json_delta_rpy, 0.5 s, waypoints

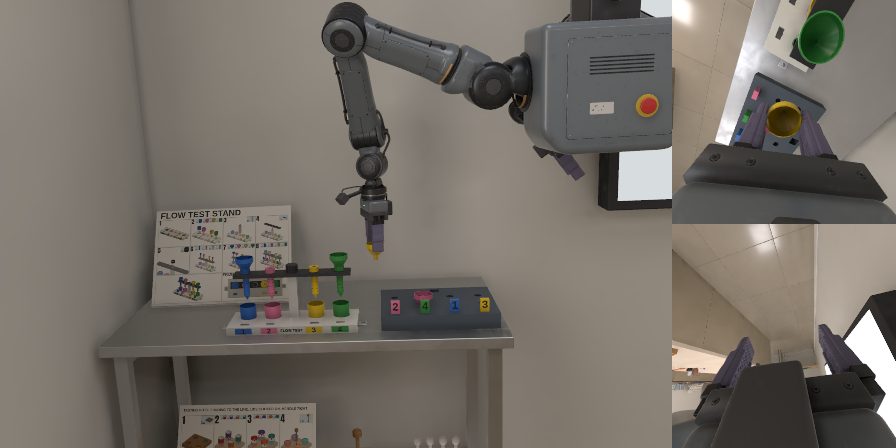R 214 -22 367, -11 -57 -81, 98 -18 0, 94. L 181 505 208, 0 0 -100, 98 20 0, 44. Camera -1440 618 606, 98 -1 -20, -2 -100 -5

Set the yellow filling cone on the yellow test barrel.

{"right": {"position": {"x": 0.0, "y": 0.0, "z": 0.1}, "rotation": {"roll": 0.0, "pitch": 0.0, "yaw": 0.1}}, "left": {"position": {"x": 6.7, "y": 116.4, "z": 27.1}, "rotation": {"roll": 0.1, "pitch": -0.4, "yaw": 9.6}, "grip": 0.40}}
